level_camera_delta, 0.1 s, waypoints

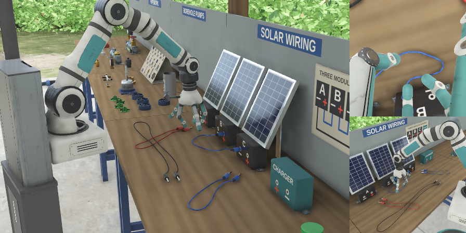R 53 624 1835, 3 100 2, 85 -4 53, 48, tips 0 -32 147, 109 -35 133, 19 26 147, -19 25 147, -113 -37 129. Base. Camera 719, -1 31 95, 100 3 0

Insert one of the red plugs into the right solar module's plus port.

R459499629494482509499i504499496m499500500r500499500l500500501 B500500500
